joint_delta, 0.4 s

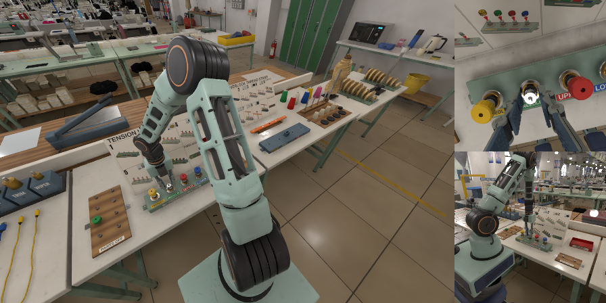R joints 14 40 30 111 -32 38 37, 485 84 82, 1 0 -100, 0 -100 0, 29. Torso joints 388. Base. Camera -13 90 726, 58 -39 -71, -56 -83 0

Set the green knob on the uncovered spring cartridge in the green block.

R511474517499521526485500 B500500500
